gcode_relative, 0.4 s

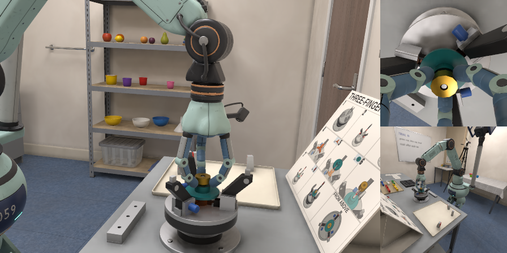R 507 -37 123, 0 0 -100, 27 -96 0, 27, tips 0 -21 147, 19 10 147, -17 12 147. Base. Camera 595 -646 372, -18 95 -24, 98 20 4

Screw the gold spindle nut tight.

G91 G1 X0.0 Y0.0 Z0.0 A0.0 B0.0 C0.0 S40.6
M100 (thumb) 0.0 -6.3 0.3
M100 (index) 5.2 3.6 0.5
M100 (middle) -6.6 2.4 0.4
